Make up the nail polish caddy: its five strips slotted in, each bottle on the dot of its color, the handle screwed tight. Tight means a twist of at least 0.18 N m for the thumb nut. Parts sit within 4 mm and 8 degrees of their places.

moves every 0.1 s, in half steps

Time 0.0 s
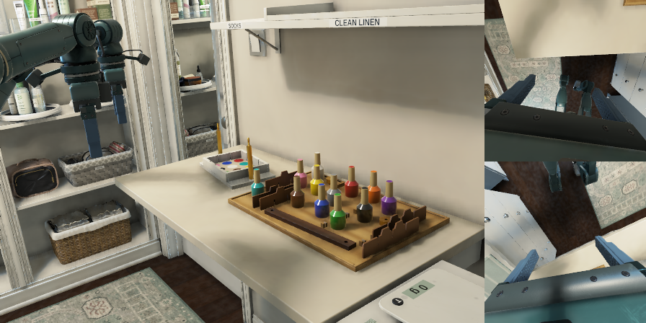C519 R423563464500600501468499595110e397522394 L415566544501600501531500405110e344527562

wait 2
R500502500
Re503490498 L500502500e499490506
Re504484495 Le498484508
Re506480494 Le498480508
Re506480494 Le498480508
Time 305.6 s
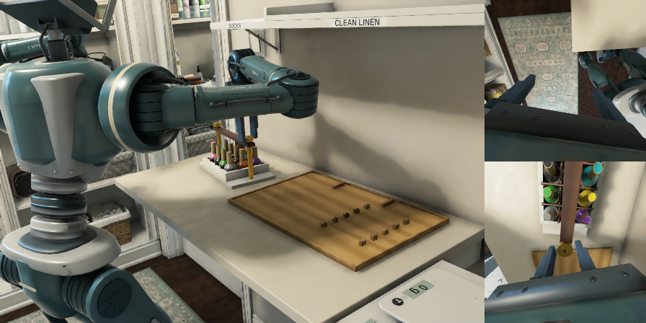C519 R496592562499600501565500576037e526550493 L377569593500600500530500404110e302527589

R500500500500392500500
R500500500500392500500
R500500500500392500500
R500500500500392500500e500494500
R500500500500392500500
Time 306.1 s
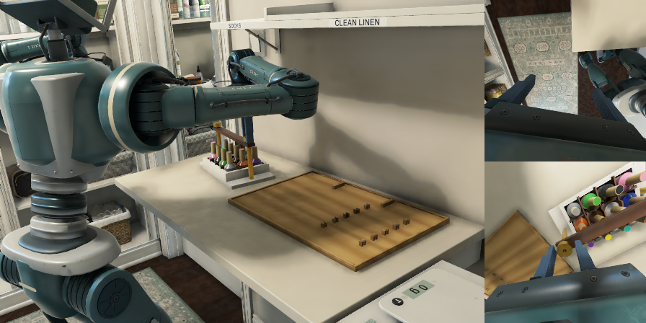C519 R496592562499600501471499596037e526550493 L377569593500600500530500404110e302527589

R500500500500392500500
R500500500500392500500
R500500500500392500500
R500500500500396500500
R500500500500410500500
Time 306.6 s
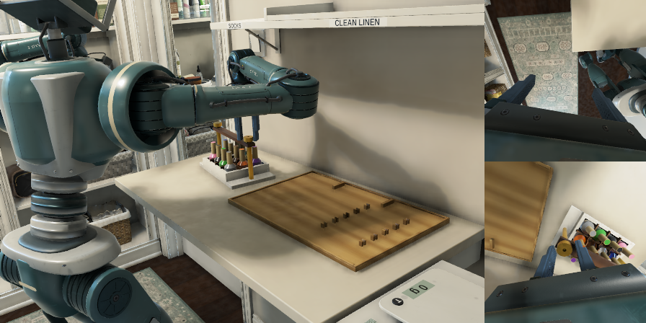C519 R496592562499600501407499538037e526550493 L377569593500600500530500405110e302527589

R500500500500432500463
R500500500500464500500
R500500500500494500500
R500500500500526500500
R500500500500554500500
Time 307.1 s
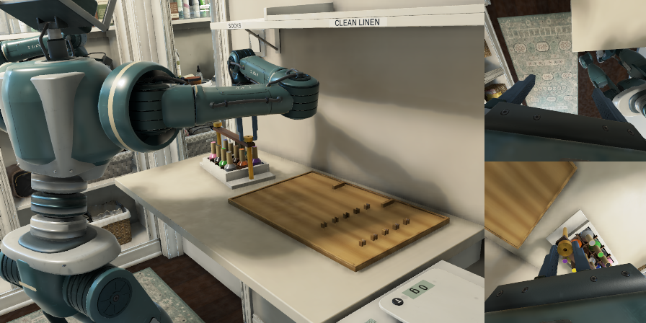C519 R497592562499600501400499506027e526550493 L377569593500600500530500404110e302527589

R500500500500578500500
R500500500500596500500e500496500
R498500501500602500500
R498500501500604500500
R498500501500604500500
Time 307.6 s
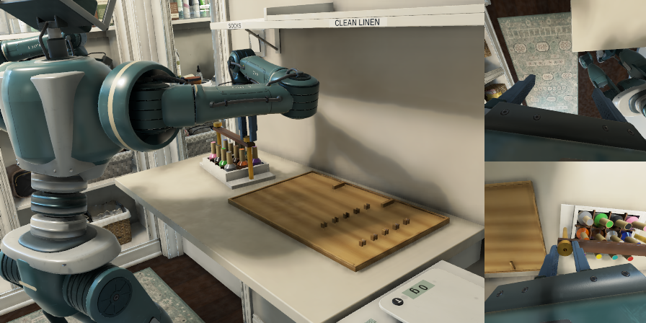C519 R497592562499600501431499572027e526550493 L377569593500600500530500404110e302526589

R498500501500604500500
R498500501500606500500e499492503
R498500501500606500500
R497498502500606500500
R497498502500604500500
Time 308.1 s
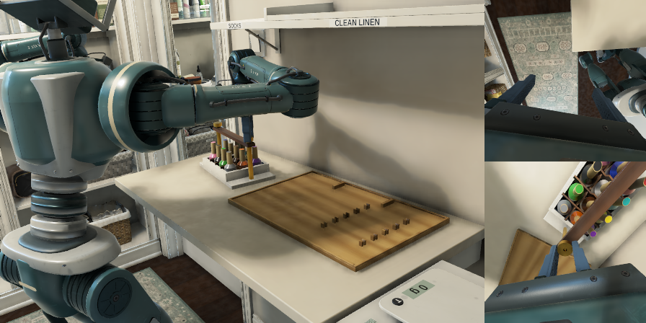C519 R497592562499600501530500595027e526549493 L377569593500600500530500405110e302527589

R497498502500604500500
R497498502500604500500
R498498504500604500500
R498498504500604500500
R498498504500604500500
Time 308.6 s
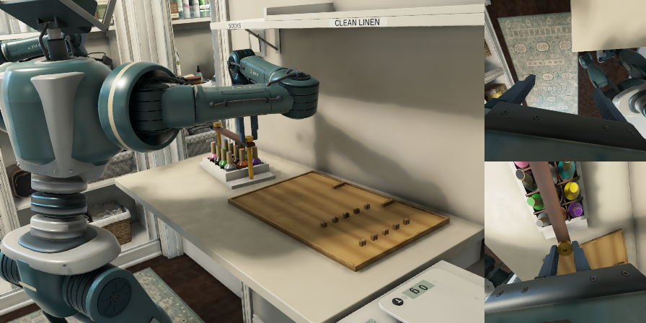C519 R497592562499600500595501530027e526550493 L377569593500600501530500404110e302527589

R498498504502604499500
R498498504502606499500e500496500
R499498503502606499500
R501498504502604499500
R501498504502604499500
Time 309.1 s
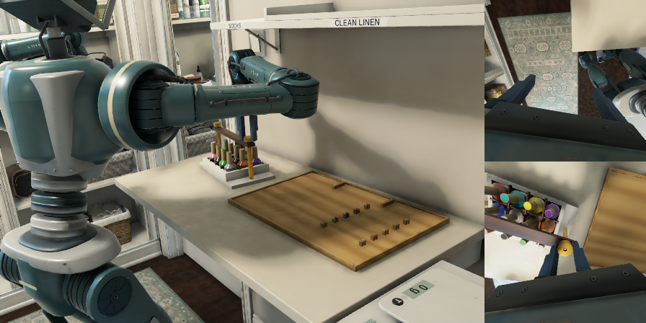C519 R496592562499600500585501447027e526550493 L377569593500600500530500404110e302526589

R501498504502606499500
R501498504502606499500e499494503
R499498503501606497500
R501498502499602498500
R501498502500588500500
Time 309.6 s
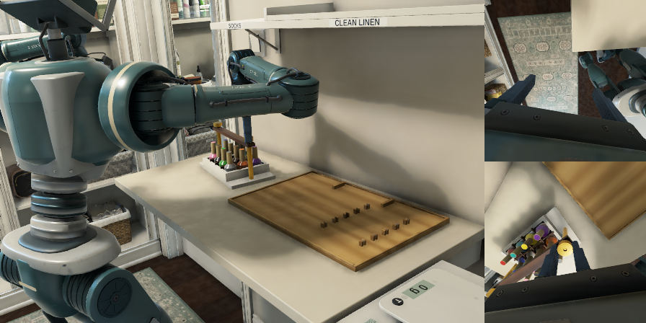C519 R496592562499600500496500400027e526550493 L377569593500600500530500405110e302527589

R501498502500568500500
R499498503500540500500
hold
hold
hold
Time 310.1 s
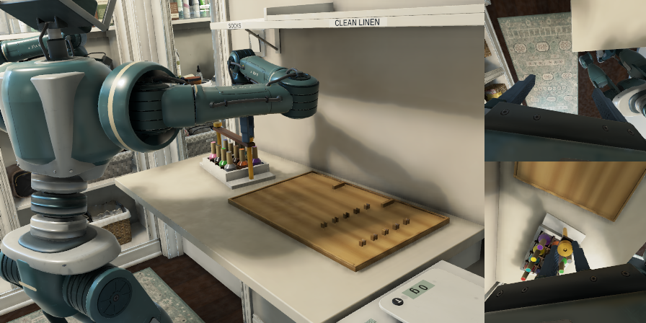C519 R496592562499600500465500406026e526550493 L377569593500600501530500404110e302526589

R501498502502502499518
hold
hold
hold
hold
hold
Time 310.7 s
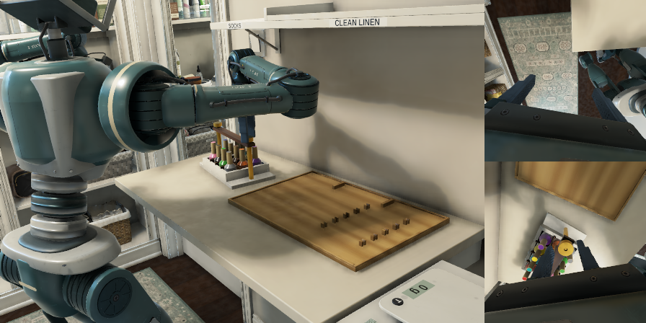C519 R497591562499600501464501407044e526550493 L377569593500600500530500404110e302526589

R500492500
R500474500
R494466492500500500536
R484470477
R474478457
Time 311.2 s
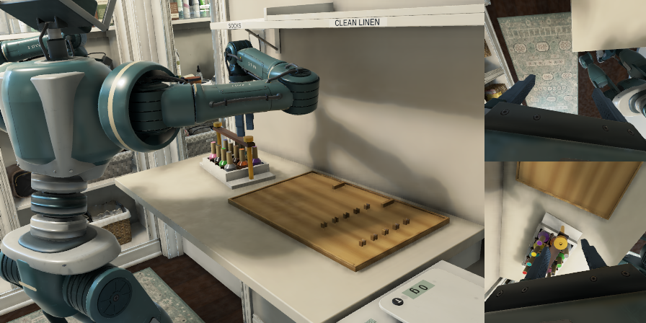C519 R494585559500600501464501407064e526548493 L377569593500600500530500404110e302526589

R460484438
R454488425
R452490422e506486459
R452490422e504470459
R451490424e503470462
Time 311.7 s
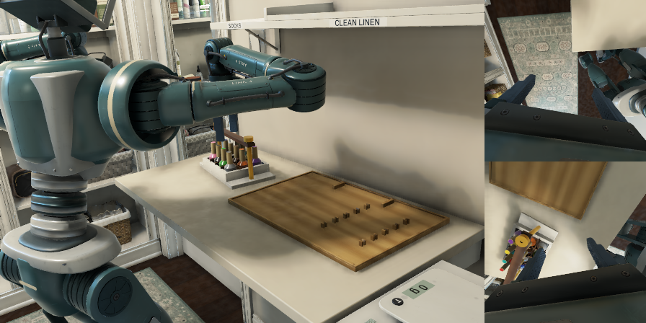C519 R482582539500600501464501407080e528544482 L377570593500600500530500405110e302526589

R458492434497500499500
R469494451
R481498469
hold
hold
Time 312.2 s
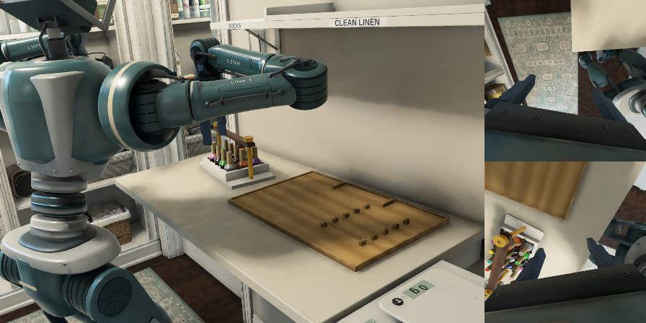C519 R476581530501600500464500407080e528541478 L377569593500600500530500405110e302526589

hold
hold
hold
hold
hold
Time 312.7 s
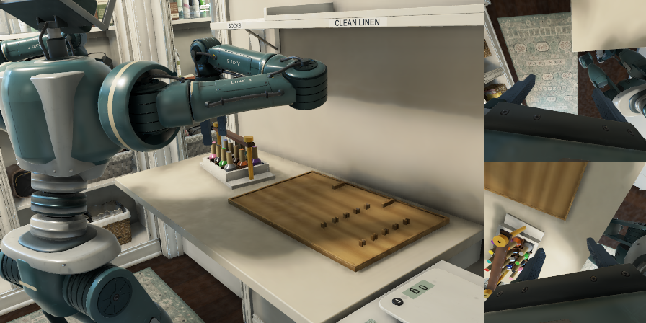C519 R476581530500600500464500407080e528541478 L377569593500600500530500404110e302526589

hold
hold
hold
hold
hold
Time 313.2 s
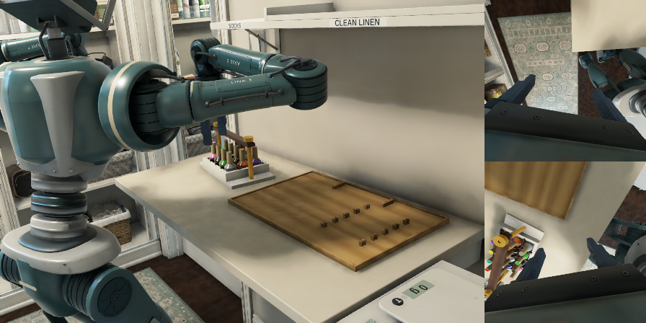C519 R476581530500600500464500407080e528541478 L377569593500600500530500404110e302526589

done
